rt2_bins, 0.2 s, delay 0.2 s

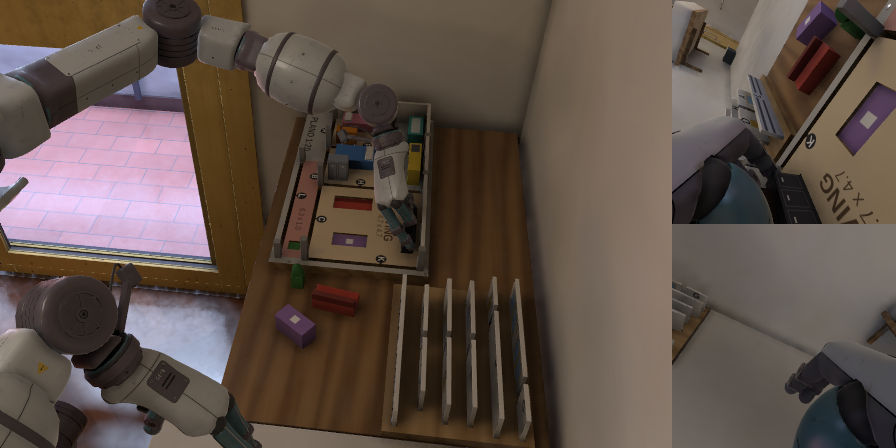R 652 -74 250, 0 -1 -100, 100 -5 0, 119, tips 21 -14 152, 30 130 154, 6 130 155. L 756 603 43, 46 8 -88, -21 98 -1, 63, tips 22 -1 153, 21 -114 155, 9 -56 79. Base. Camera 947 -425 1042, -23 68 -70, 95 33 0

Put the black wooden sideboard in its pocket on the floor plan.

0 128 128 128 128 128 128 0 128 128 128 128 128 128 128 128 128 127 128 128 128 127 128 153 128 128 128 128 127 128 128 128 128 128 128 128
